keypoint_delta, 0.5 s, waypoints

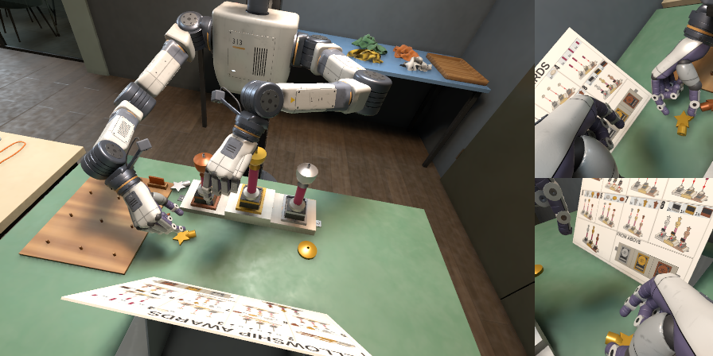R -159 563 400, 63 75 21, 31 0 -95, 22, tips 15 21 125, 15 72 125, 6 44 74, -10 40 66, -21 39 60. L -52 447 414, -1 100 0, 54 0 84, 47, tips 15 -4 125, 15 -89 126, 6 -44 74, -10 -40 66, -22 -39 59. Base. Camera 1417, 8 69 72, 99 -12 0

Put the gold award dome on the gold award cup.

R502519493500498505503498496t500500500i500500500m499500499r500500499l500500500 L578544413518501490483500509t500500500i500500500m500500500r500500500l500500500 B500500500
